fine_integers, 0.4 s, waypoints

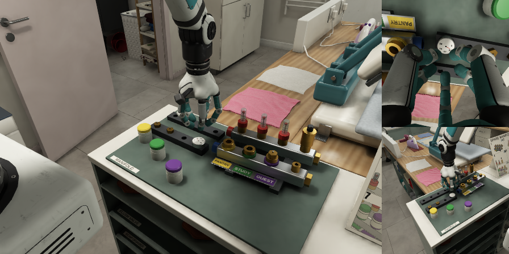R 604 25 109, 0 -1 -100, 76 65 0, 30, tips 0 -23 147, 22 -7 147, 14 19 147, -13 18 147, -22 -7 147. Base. Camera 40 -318 538, 69 46 -56, 53 -85 -3
60365,2467,10876,13028,28531,-91,3037,0,-2309,14676,2236,-711,14673,1370,1921,14657,-1348,1847,14680,-2215,-721,14654,0,0,0

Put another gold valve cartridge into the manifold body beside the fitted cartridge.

60695,13533,9484,15399,27369,-85,2974,0,-2319,14676,2209,-687,14673,1298,1868,14671,-1362,1851,14689,-2162,-737,14666,-8,7,1
